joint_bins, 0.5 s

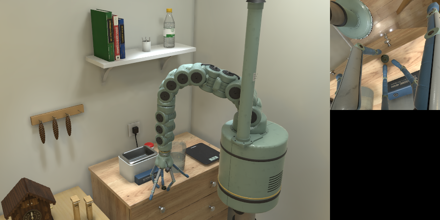R joints -36 24 -3 26 31 1 2, 346 243 11, 2 1 -100, 99 14 2, 43, tips 0 -27 191, 138 -45 166, 16 22 191, -16 22 191, -136 -44 168. Torso joints 369. Camera -853 1168 1072, 73 -57 -38, -61 -79 0

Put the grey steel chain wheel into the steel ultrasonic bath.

128 128 128 128 128 128 128 8 128 136 127 128 128 128 123 121 127 133 121 127 128 128 128 128
